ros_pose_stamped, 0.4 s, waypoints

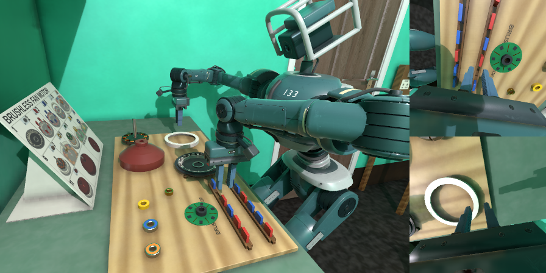R 387 -336 78, -1 1 -100, -1 -100 -1, 28. L 374 176 74, 0 -1 -100, 100 0 0, 20. Base. Camera 611 671 431, -31 -87 -38, -95 31 5
right_pose: {position: {x: 0.3871, y: -0.3362, z: 0.0781}, orientation: {x: -1.000, y: 0.004, z: 0.003, w: 0.004}}
right_gripper: {position: 0.0285}
left_pose: {position: {x: 0.3741, y: 0.1757, z: 0.0741}, orientation: {x: 0.708, y: 0.707, z: -0.003, w: 0.003}}
left_gripper: {position: 0.0199}
base: {forward: 0.0000, left: 0.0000, turn_left: 0.000}

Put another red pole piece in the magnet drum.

right_pose: {position: {x: 0.3871, y: -0.3364, z: 0.0779}, orientation: {x: -1.000, y: 0.004, z: 0.003, w: 0.003}}
left_pose: {position: {x: 0.3787, y: 0.1914, z: 0.0656}, orientation: {x: 0.707, y: 0.707, z: 0.002, w: 0.002}}
base: {forward: -0.0001, left: -0.0001, turn_left: 0.000}
